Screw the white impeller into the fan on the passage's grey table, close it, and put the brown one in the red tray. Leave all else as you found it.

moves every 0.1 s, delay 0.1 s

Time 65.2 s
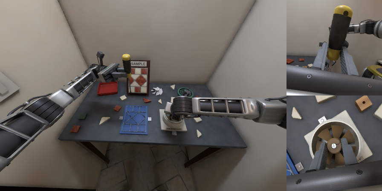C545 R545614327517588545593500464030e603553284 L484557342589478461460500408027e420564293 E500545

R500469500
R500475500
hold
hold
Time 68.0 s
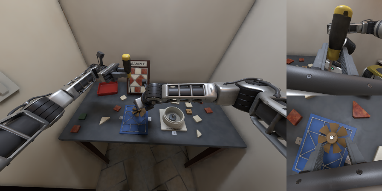C545 R499609338477588542588501547046e580550299 L484557342589478461460500408027e420564294 E500545

R529500544499510499500
R530504550500511500500e500496501
R530504551500511500500
R530504550500511500500
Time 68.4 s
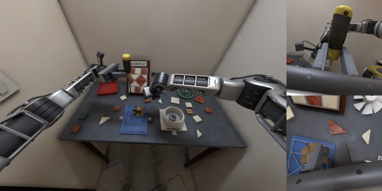C545 R511609357484588544594501534046e583548299 L484557342589478461460500408027e420564293 E500545

R530504550500510500500
R529506549501510500500
R526509546501510500500
R517519539501507500500
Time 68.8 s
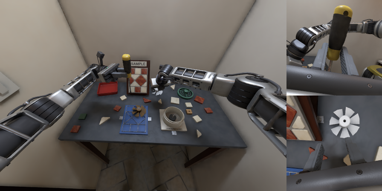C545 R524611378490588546598501519046e578548300 L484557342589478461460500408027e420564293 E500545

R507528530501503500500
R501522516
R499508505
hold
